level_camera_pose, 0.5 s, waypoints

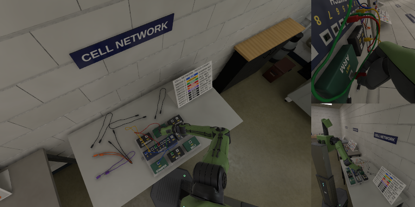R 64 1193 330, -43 71 56, -84 -10 -53, 2, tips 14 35 124, 16 58 126, 6 45 62, -10 43 56. Base. Camera 2116, 2 91 42, 100 -2 0
R516798332457571556416490447002t500500500i500500500m500500500r500500500 B500500500

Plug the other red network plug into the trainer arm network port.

R517802333458570558415491448000t505534484i506466481
